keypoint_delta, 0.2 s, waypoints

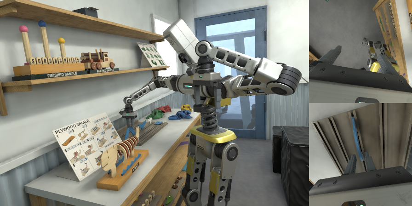R -229 454 1569, -1 100 0, -91 -1 40, 26. L 193 163 797, 0 100 0, -42 0 91, 110. Base. Camera 553, -2 18 98, 100 9 0

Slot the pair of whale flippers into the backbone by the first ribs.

R499515500502500501502500501 L500500500500500500500500500 B500500500
